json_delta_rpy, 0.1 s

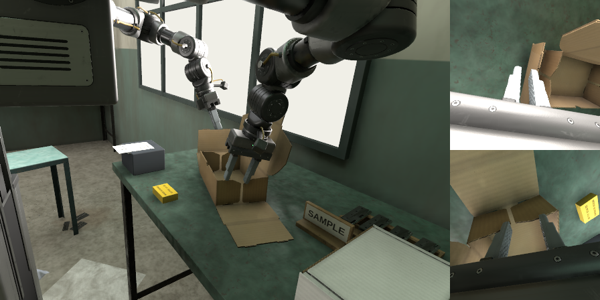R 423 -27 82, -18 20 -96, -96 18 22, 46. L 507 281 136, 28 -30 -91, -17 -95 26, 14. Base. Camera 95 -570 372, 44 84 -33, 89 -45 6

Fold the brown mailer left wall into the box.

{}
